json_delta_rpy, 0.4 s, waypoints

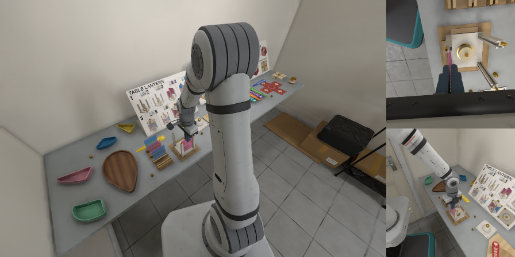R 486 39 126, -1 0 -100, 91 41 -1, 2. Base. Head -14 47. Camera 1 131 736, 66 -17 -73, -24 -97 0

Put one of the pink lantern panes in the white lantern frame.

{"arm": {"position": {"x": -0.4, "y": 0.1, "z": -17.1}, "rotation": {"roll": 0.0, "pitch": -0.1, "yaw": 0.0}, "grip": 0.03}}
